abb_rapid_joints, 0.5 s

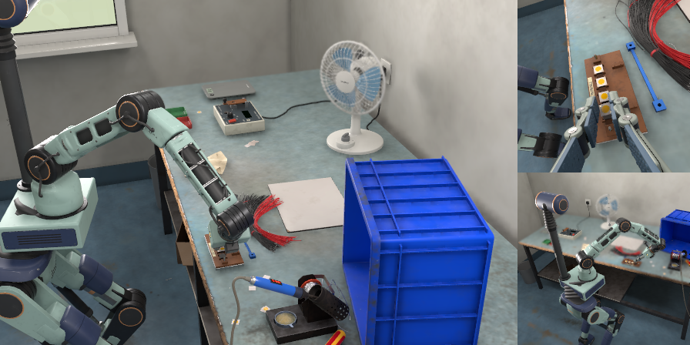R joints 25 54 -13 79 39 89 26, 482 -132 824, -14 70 -70, 98 20 0, 17. Torso joints 263. Base. Camera 529 -1643 1831, 3 88 -47, 100 -5 -3
MoveAbsJ [25.4,53.8,-13.4,78.9,39.0,88.9,26.0], vmax, fine, tool0;
g_MoveTo 17.4;
Set_torso [263.2];
Set_base [0.0,0.0,0.0];

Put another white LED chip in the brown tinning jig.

MoveAbsJ [25.5,54.6,-13.2,79.5,39.5,87.4,25.5], vmax, fine, tool0;
g_MoveTo 14.4;
